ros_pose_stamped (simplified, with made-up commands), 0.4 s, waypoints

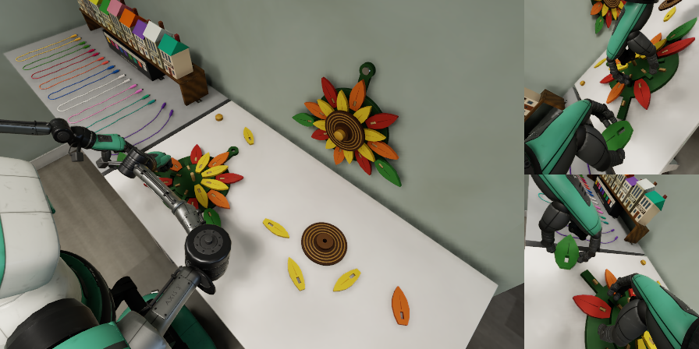R 414 273 71, -1 0 -100, 73 68 0, 51, tips 15 13 124, 24 80 125, 6 80 126, -10 41 64, -22 40 58. L 361 410 69, 1 0 -100, -96 28 -1, 45, tips 15 -15 124, 24 -74 125, 6 -75 125, -10 -42 56, -22 -42 51. Base. Camera 246 -397 855, 43 44 -79, 71 -70 0
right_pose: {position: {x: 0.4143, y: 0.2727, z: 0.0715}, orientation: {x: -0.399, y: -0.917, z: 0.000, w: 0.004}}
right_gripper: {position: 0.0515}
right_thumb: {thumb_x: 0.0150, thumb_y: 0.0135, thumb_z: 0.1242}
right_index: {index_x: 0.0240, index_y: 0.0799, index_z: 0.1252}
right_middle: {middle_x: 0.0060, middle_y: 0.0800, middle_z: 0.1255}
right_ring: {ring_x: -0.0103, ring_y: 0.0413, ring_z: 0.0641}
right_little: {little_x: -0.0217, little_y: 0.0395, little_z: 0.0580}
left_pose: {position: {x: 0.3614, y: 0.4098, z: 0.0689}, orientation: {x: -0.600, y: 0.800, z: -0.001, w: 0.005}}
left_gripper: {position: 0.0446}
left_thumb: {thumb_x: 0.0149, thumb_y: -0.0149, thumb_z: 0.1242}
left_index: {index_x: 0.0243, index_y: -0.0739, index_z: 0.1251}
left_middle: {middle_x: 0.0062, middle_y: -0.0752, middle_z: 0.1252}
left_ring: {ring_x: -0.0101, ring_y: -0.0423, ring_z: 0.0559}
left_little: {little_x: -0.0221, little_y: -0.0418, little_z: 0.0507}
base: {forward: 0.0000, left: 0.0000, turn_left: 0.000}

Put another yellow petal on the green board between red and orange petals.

right_pose: {position: {x: 0.4430, y: 0.1298, z: 0.0756}, orientation: {x: -0.537, y: -0.844, z: 0.000, w: 0.003}}
right_gripper: {position: 0.0522}
right_thumb: {thumb_x: 0.0149, thumb_y: 0.0137, thumb_z: 0.1242}
right_middle: {middle_x: 0.0060, middle_y: 0.0797, middle_z: 0.1255}
right_ring: {ring_x: -0.0103, ring_y: 0.0401, ring_z: 0.0663}
right_little: {little_x: -0.0211, little_y: 0.0397, little_z: 0.0588}
left_pose: {position: {x: 0.3892, y: 0.3885, z: 0.0674}, orientation: {x: -0.709, y: 0.705, z: 0.003, w: 0.004}}
left_gripper: {position: 0.0308}
left_thumb: {thumb_x: 0.0151, thumb_y: -0.0276, thumb_z: 0.1224}
left_index: {index_x: 0.0237, index_y: -0.0684, index_z: 0.1242}
left_middle: {middle_x: 0.0061, middle_y: -0.0684, middle_z: 0.1233}
left_ring: {ring_x: -0.0102, ring_y: -0.0426, ring_z: 0.0557}
left_little: {little_x: -0.0216, little_y: -0.0419, little_z: 0.0510}
base: {forward: -0.0001, left: 0.0000, turn_left: 0.000}
